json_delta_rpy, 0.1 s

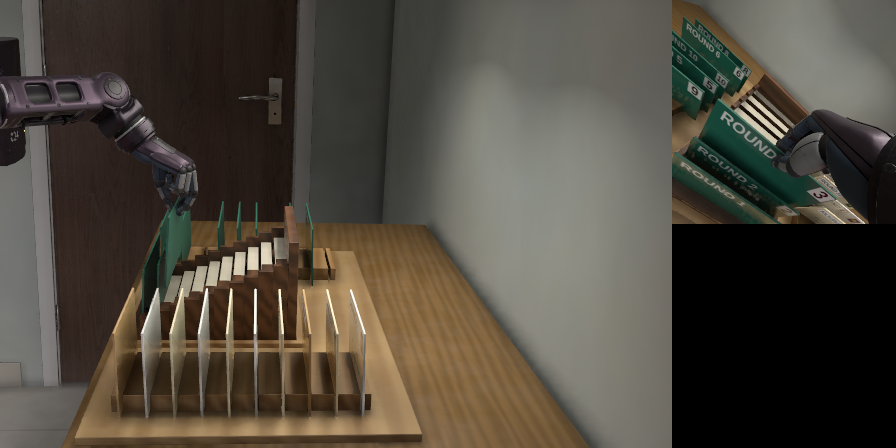R 441 -292 198, 5 -1 -100, 100 0 5, 0, tips 12 33 104, 20 44 106, 5 43 106, -8 35 48, -18 35 43. Base. Camera 567 -1555 521, 10 96 -26, 100 -9 4

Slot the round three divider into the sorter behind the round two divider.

{"arm": {"position": {"x": 0.1, "y": 0.4, "z": -1.0}}}
